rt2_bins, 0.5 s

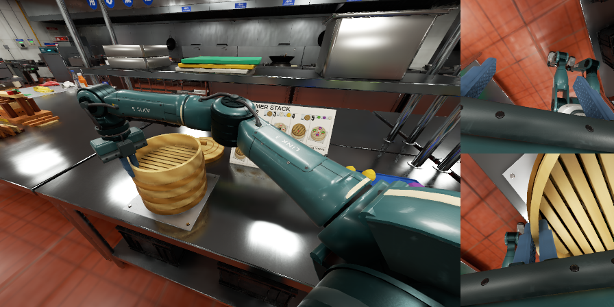R 562 5 975, 0 -1 -100, 31 -95 1, 7. L 372 403 1208, 0 0 -100, 0 -100 0, 110. Base. Head -32 34. Camera 105 -47 1283, 70 -44 -56, -53 -85 0

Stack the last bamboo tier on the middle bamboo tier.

0 128 128 127 130 129 128 195 128 128 128 128 128 128 0 128 128 128 128 128
